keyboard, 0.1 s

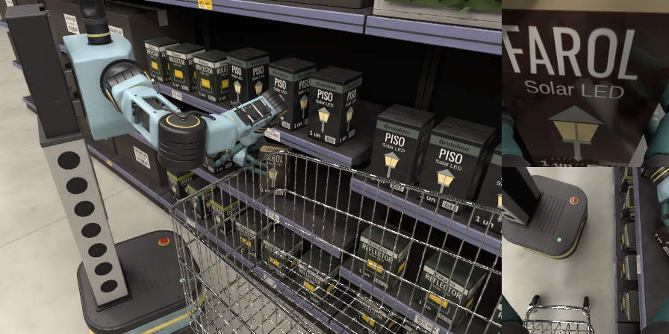R -62 538 992, -46 77 44, 69 0 72, 112, tips 19 -94 113, 19 94 113, -19 94 113, -19 -94 113. L 40 774 1316, 97 19 -13, -13 0 -99, 112, tips 19 64 131, 19 -82 122, -19 -76 124, -19 62 131. Camera 906, -2 52 85, 100 3 0

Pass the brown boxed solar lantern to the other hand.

L> r2
